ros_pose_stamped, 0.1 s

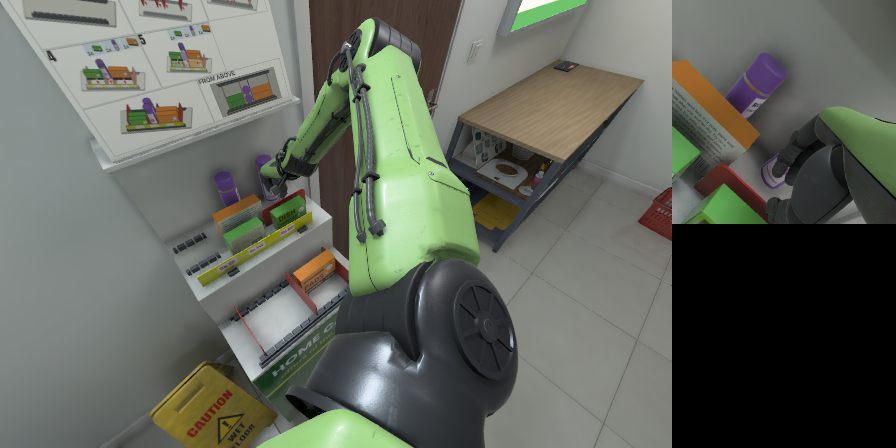R 529 -533 1107, 10 -17 -98, 97 -22 14, 20, tips 15 30 123, 23 65 125, 6 66 125, -10 40 65. Base. Head -62 48. Camera 88 -69 1648, 31 -59 -74, -88 -47 0
pose: {position: {x: 0.5286, y: -0.5330, z: 1.1067}, orientation: {x: 0.780, y: 0.618, z: -0.013, w: 0.099}}
gripper: {position: 0.0202}
thumb: {thumb_x: 0.0155, thumb_y: 0.0299, thumb_z: 0.1233}
index: {index_x: 0.0235, index_y: 0.0648, index_z: 0.1248}
middle: {middle_x: 0.0064, middle_y: 0.0655, middle_z: 0.1247}
ring: {ring_x: -0.0100, ring_y: 0.0403, ring_z: 0.0655}
base: {forward: 0.0000, left: 0.0000, turn_left: 0.000}
head: {pan: -1.081, tilt: 0.837}

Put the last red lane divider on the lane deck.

pose: {position: {x: 0.5240, y: -0.5828, z: 1.1027}, orientation: {x: 0.795, y: 0.595, z: -0.034, w: 0.117}}
gripper: {position: 0.0231}
thumb: {thumb_x: 0.0145, thumb_y: 0.0271, thumb_z: 0.1244}
index: {index_x: 0.0234, index_y: 0.0666, index_z: 0.1257}
middle: {middle_x: 0.0064, middle_y: 0.0664, middle_z: 0.1256}
ring: {ring_x: -0.0097, ring_y: 0.0403, ring_z: 0.0662}
head: {pan: -1.079, tilt: 0.837}
